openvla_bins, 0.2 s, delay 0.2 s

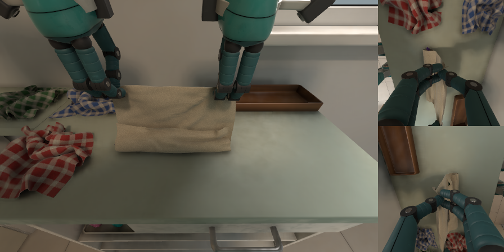R 60 -64 245, 0 57 82, -1 82 -57, 0, tips 0 -3 142, 12 6 145, -12 6 144. L -129 -65 243, 0 58 81, 1 -81 58, 0, tips 0 4 141, 12 -5 145, -12 -5 145. Base. Head 0 42. Camera 1050, 0 -74 -67

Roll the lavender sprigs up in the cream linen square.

128 136 122 132 128 128 0 128 128 128 128 128 128 128 128 128 128 137 122 129 128 128 0 128 128 128 128 128 128 128 128 128 128 128 128 128 128
